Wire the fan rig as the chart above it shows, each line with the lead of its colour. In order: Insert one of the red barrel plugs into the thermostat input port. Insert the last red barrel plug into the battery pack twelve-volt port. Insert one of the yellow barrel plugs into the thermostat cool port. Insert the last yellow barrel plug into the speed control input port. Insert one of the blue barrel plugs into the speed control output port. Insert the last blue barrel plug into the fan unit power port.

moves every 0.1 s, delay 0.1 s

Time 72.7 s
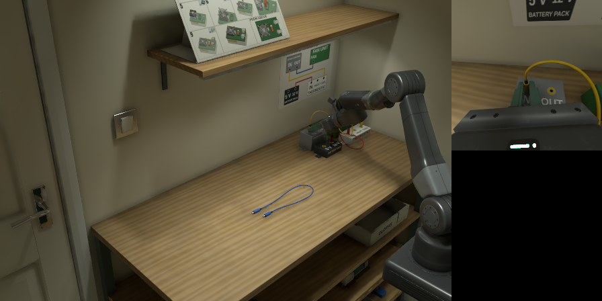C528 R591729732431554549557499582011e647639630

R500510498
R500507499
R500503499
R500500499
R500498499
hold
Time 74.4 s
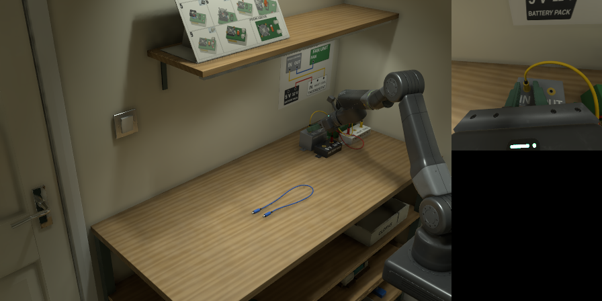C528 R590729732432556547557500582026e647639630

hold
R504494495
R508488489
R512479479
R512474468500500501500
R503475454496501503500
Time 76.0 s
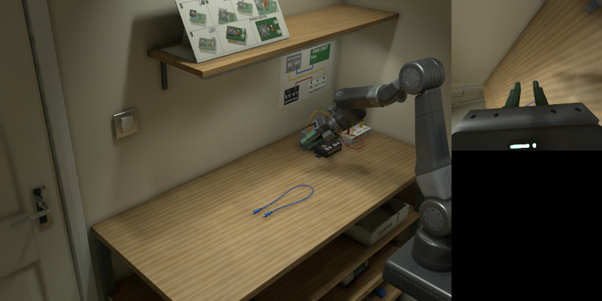C528 R575718671427568507568570523026e647620599

R479505454468513494500
R479505453469513492500
R479506453470514490500
R480506453471515487500
R480506453472515486500
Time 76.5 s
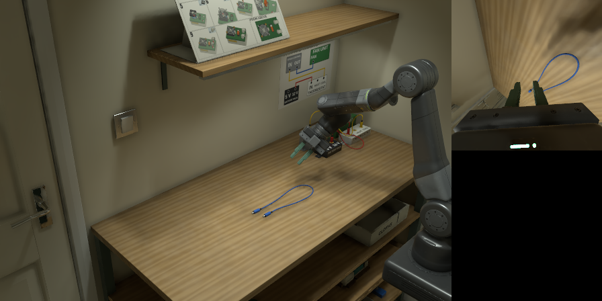C528 R562722643439577480576550459026e639619593

R480508453474516484500
R480509453476516483500
R479511453481514485500
R478514455486511487500
R480516462492507492500
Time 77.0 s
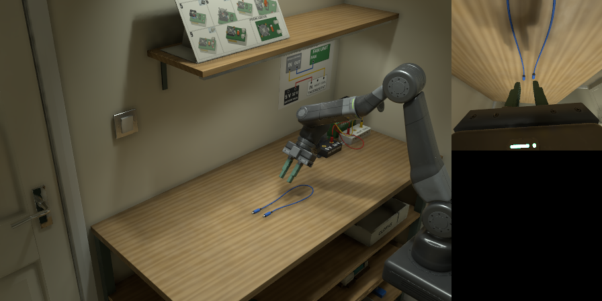C528 R551727619453581464570508429026e631621589

R484516472496503496500
R490513483
R494508492
R498504496
R500501498
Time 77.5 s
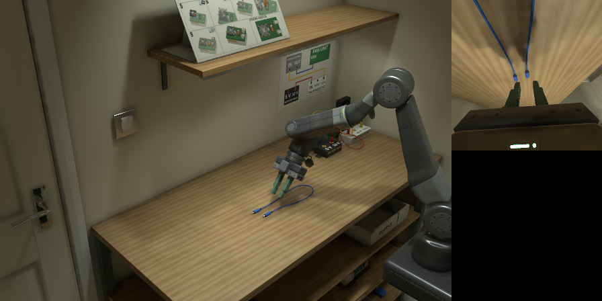C528 R544735608457581461567500426026e623624586

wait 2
R501500500
hold
R502500501
R502500501
hold
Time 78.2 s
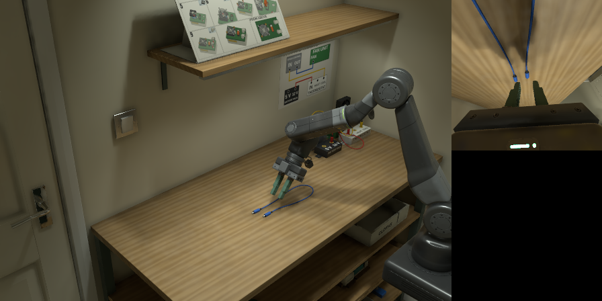C528 R544735608457581461567500426026e623624586

hold
hold
R498506496
R493513492500501500500
R489520488
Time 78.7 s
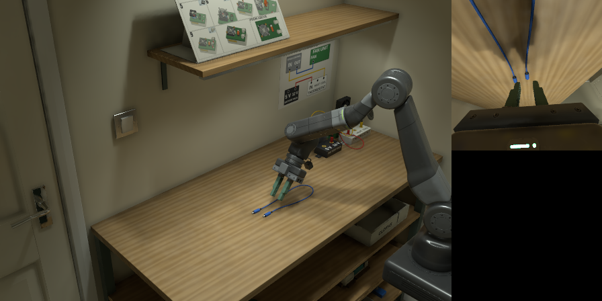C528 R542738607456581461566500425026e621625587

R488523486500500501500
R489521488
R492516491
R495510494
R498505497
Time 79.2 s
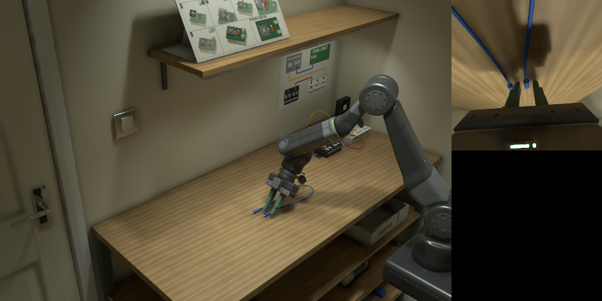C528 R537749601456581461566500425026e613630587

R500501499
hold
R501500499500500500474
hold
hold
hold
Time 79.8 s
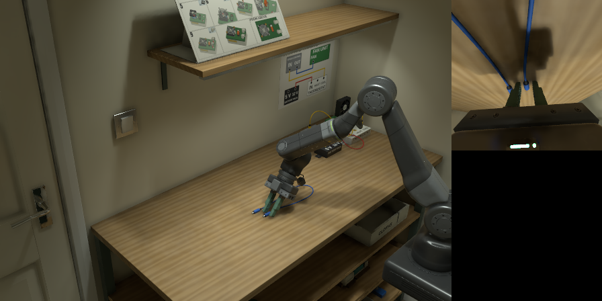C528 R537749601456581461566500425013e612631587

hold
hold
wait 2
R501492500
R501483501
R503470503
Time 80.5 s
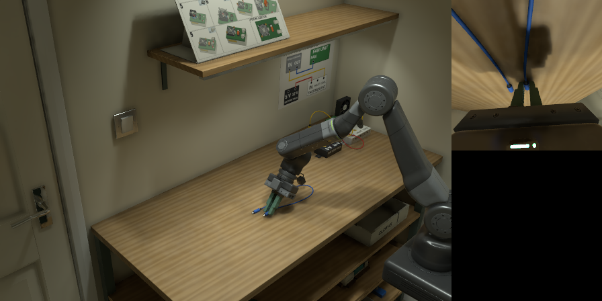C528 R536746601456581461566500425011e614629586

R505459508501499502500
R508451517505497504500
R512449526508495507500
R516455535512493510500
R520463543516491511500
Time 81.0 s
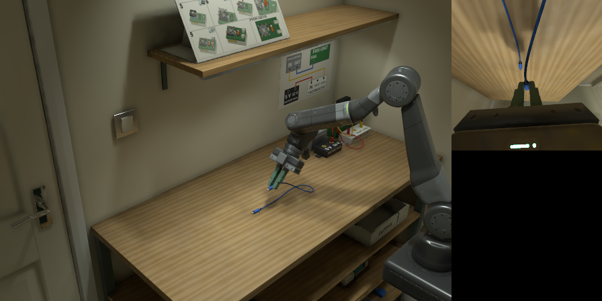C528 R540723610451580466570513430011e627621583

R522471547520489511500
R523478549522489511500
R523484551523489511500
R524487552524489509500
R526490552524489507500
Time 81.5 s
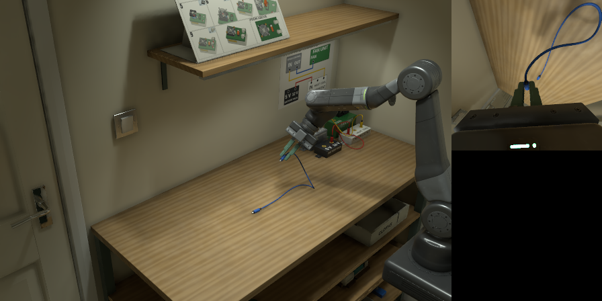C528 R554710641438578488575554463011e642616585

R527493552525490505500
R527494552526490504500
R527495552526490502500
R529496551526491500500
R530496550527491499500
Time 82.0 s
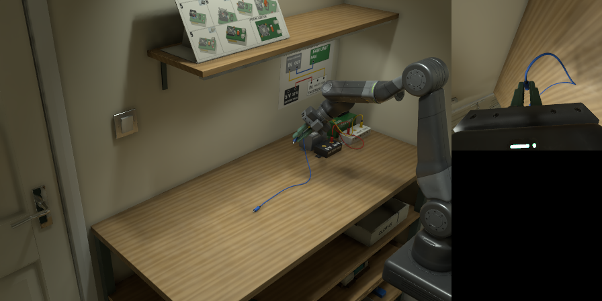C528 R569707670433573512574566508011e647617591

R530495550527491497500
R531495550526491496500
R532495549526492494500
R533496549527493492500
R533496548526493490500
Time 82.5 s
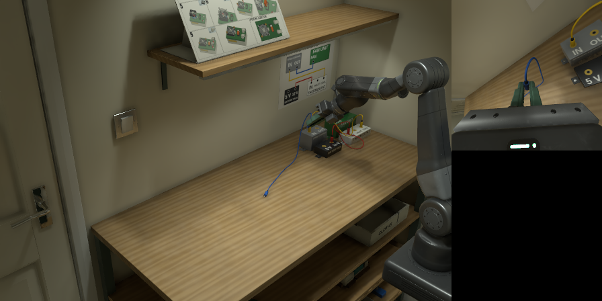C528 R584705696435568534574548546011e650618598

R533498548525494489500
R533500549523495489500
R533504550520496489500
R527512550515497491500
R518521547510498494500
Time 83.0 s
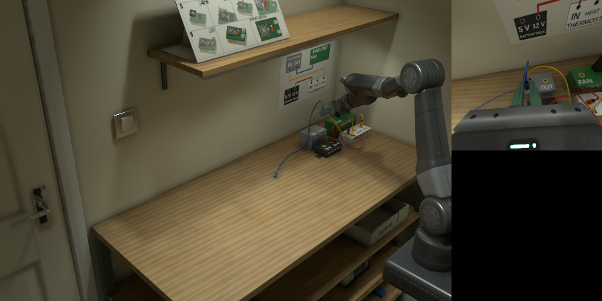C528 R603707727443560556573506568011e652626613

R505528536506499497500
R494529523
R490522513
R491515508
R494509504
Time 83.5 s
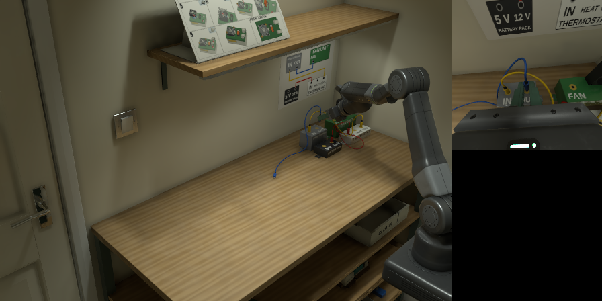C528 R602720741444559559573500569011e648636627

R497505501
R499501499
hold
hold
hold
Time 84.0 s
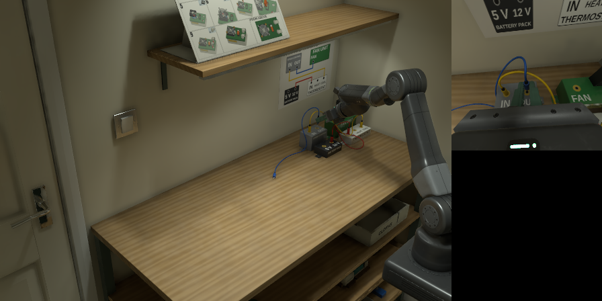C528 R601722741444559559573501569011e648637628

hold
R499498498
R499498497
hold
hold
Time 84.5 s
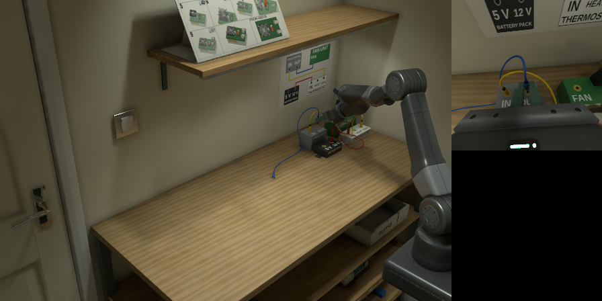C528 R600722741444559559573501569011e648637628

hold
hold
R500503500
R500507500
R500508499
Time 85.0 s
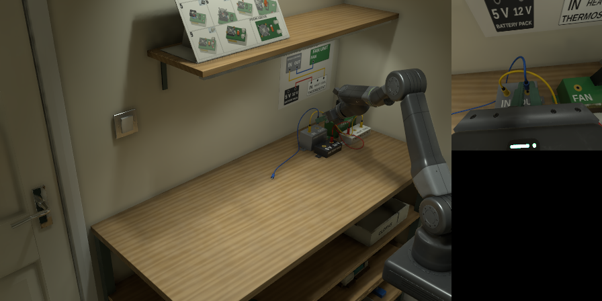C528 R600724741444559559573501569011e647638629

R500508499
R500507499
R500506499
R500505498
R500508498
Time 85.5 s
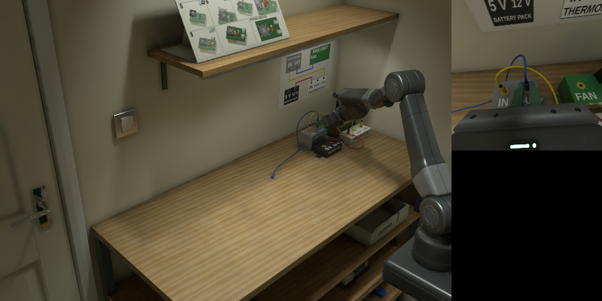C528 R600727741444558559573500569011e647639630

R500510498
R500512499
R501513499
R500514499
R500515499
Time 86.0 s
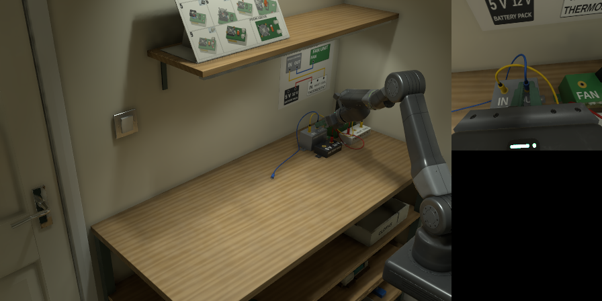C528 R600728741443557560573500569011e648640631

R500510499
R500506499
R500502499
R500499499
R500497499
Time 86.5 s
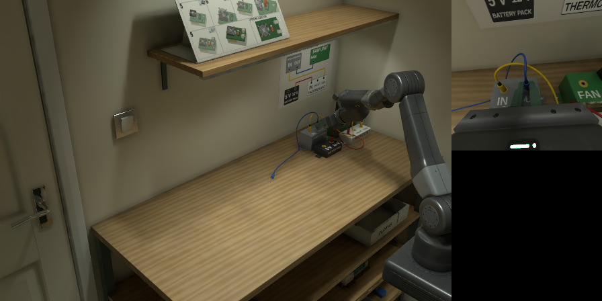C528 R600729741444558559573501569011e647640631

hold
hold
R500498499500500500515
hold
R500499499
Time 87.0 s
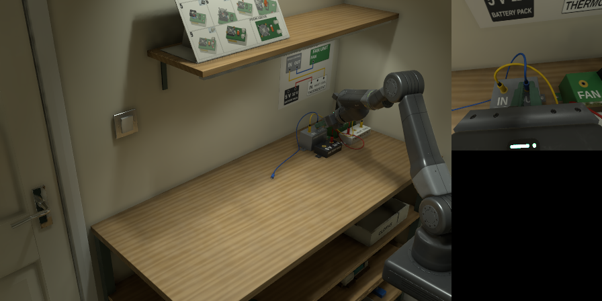C528 R600729741444559558573501569011e647640631

hold
hold
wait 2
R503494495
R507488490
R509478481
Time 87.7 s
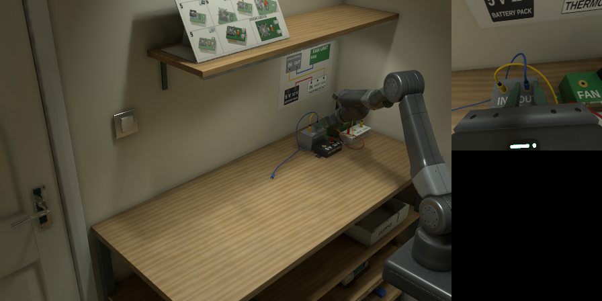C528 R601728741444559558573501569026e647639630

R507473471
R493473461494499503500
R478479456487499507500
R469490460478498509500
R466498466470498510500
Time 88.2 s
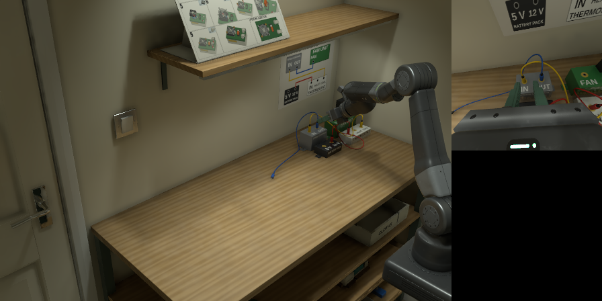C528 R599716724441561552572511568026e650628616

R466504471466500508500
R466505472465501504500
R467505472465503500500
R468506473466504496500
R469507473467505491500
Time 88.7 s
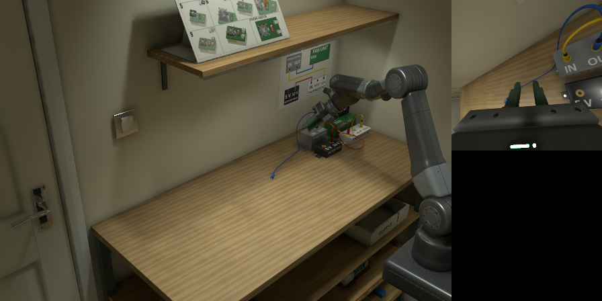C528 R581717707434575510570555545026e643632620

R470507473468507487500
R471506473470509484500
R473507473472510481500
R474508473475510478500
R475509473479511475500
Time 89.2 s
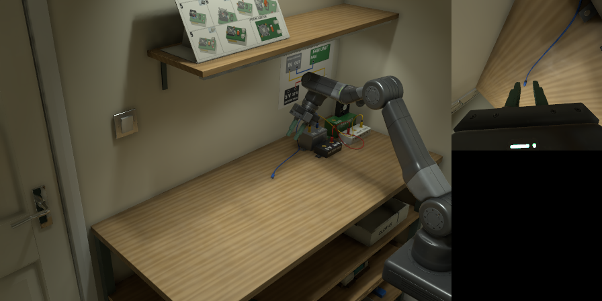C528 R563722692458585468590543496026e623649628

R476512473483511475500
R477515472486510477500
R480518474491507484500
R484519479496504492500
R491514485
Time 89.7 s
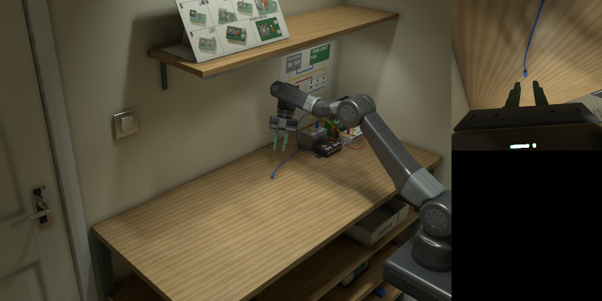C528 R551729679484586451596503474026e610662629

R496510491500500500500
R500505496
R500502498
hold
hold
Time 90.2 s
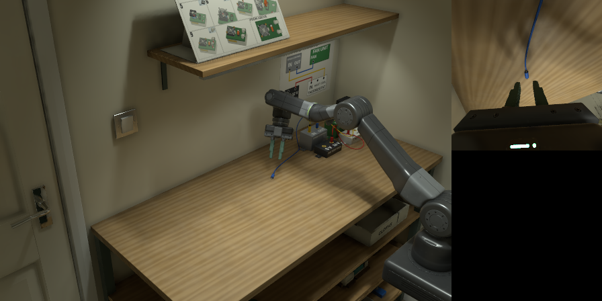C528 R548734674486586450596500473026e607662627

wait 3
R501499500
hold
hold
R501500499
hold
R501500499
R500504496
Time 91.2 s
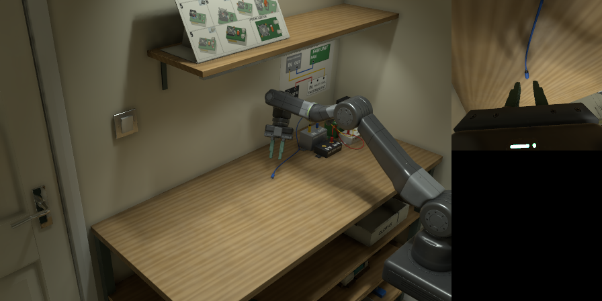C528 R548734674486586450596500473026e607662627

R499510493
R498517489
R497521487
R497520487
R498517489
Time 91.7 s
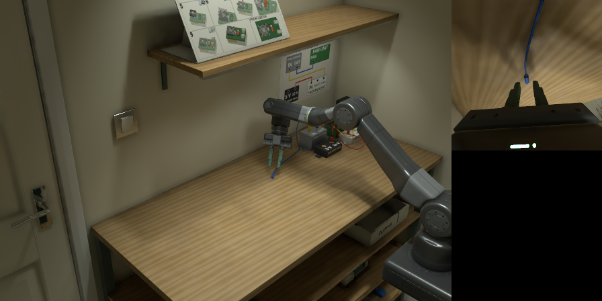C528 R547743669486586450596500473026e606662626

R499514490
R499511492
R499507495
R500504497
hold
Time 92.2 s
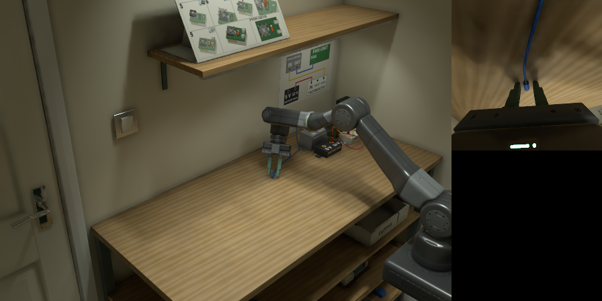C528 R546749666486586450596500473026e605662624

hold
R500500499500500500475
hold
hold
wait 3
R501500499
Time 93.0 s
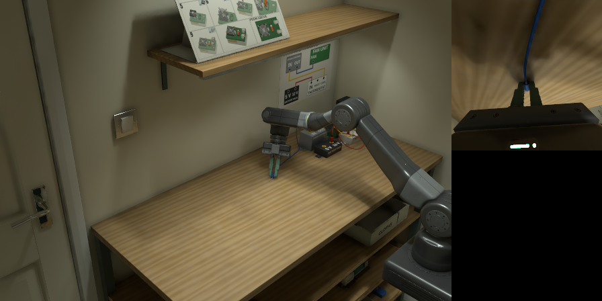C528 R546749666486586450596500473011e605662624

hold
hold
R501493499
R501484500
R504469502501500501500
R507458506501499503500
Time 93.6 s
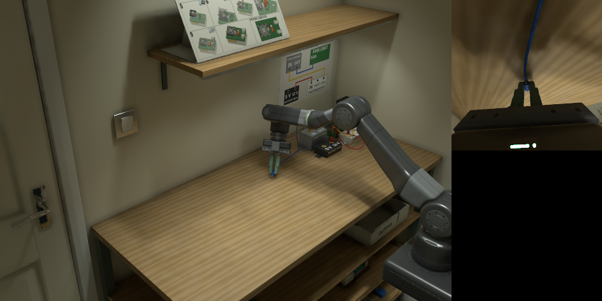C528 R546745666486586450596500473011e605661624

R513450514503497508500
R519450522506495513500
R525456528510493518500
R528465533514492522500
R532473537517492522500
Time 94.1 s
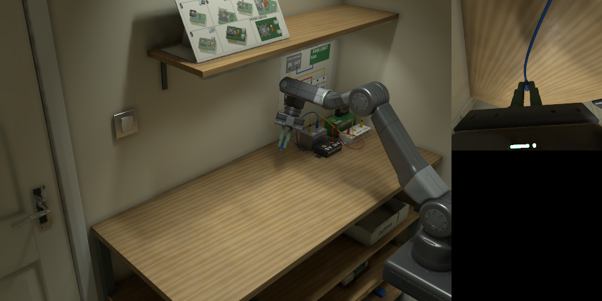C528 R556720677469586459595526483011e618648622

R534479539520492521500
R535485540522492519500
R537488541524493517500
R538490541526493514500
R539491541527494511500
